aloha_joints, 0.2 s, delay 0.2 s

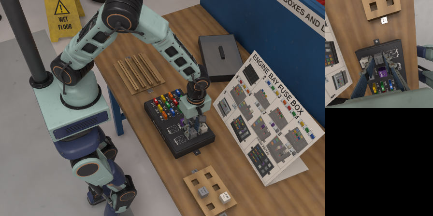R joints 56 33 24 119 -25 32 -105, 366 -246 87, 0 0 -100, -100 -1 0, 35. Torso joints 427. Base. Camera -72 -873 1156, 28 56 -78, 89 -45 -1
[0.979, 0.576, 0.414, 2.085, -0.431, 0.565, -1.839, 0.25, 0.427, 0.000, 0.000, 0.000]

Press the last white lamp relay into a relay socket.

[1.083, 0.537, 0.468, 2.018, -0.371, 0.674, -1.960, 0.30, 0.427, 0.000, 0.000, 0.000]
